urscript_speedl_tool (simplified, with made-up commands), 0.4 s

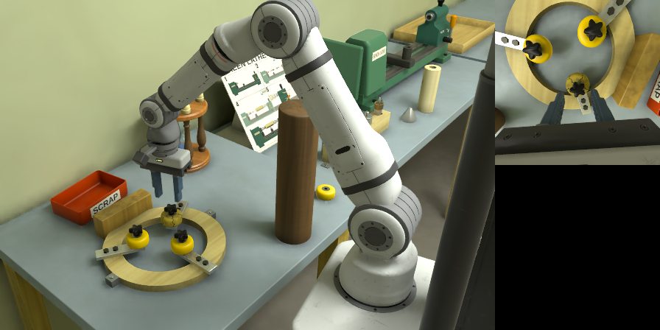R -192 716 1046, 0 100 0, -93 0 36, 42. Base. Camera 837, 0 52 85, 100 0 0

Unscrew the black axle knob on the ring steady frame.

speedl(in_tool([-0.012, -0.004, 0.038, 0.00, 0.00, 0.02]), a=5)
rq_move(157)
set_base([0.000, 0.000, 0.000])
